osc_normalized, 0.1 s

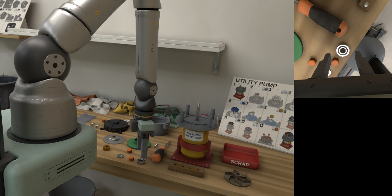R 367 -79 49, 0 0 -100, -70 -71 0, 50. Base. Camera -325 -480 448, 84 48 -25, 51 -86 7

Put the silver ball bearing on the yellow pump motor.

[0.005, -0.003, -0.053, 0.000, 0.000, 0.000, 0.09, 0.000, 0.000, 0.000]
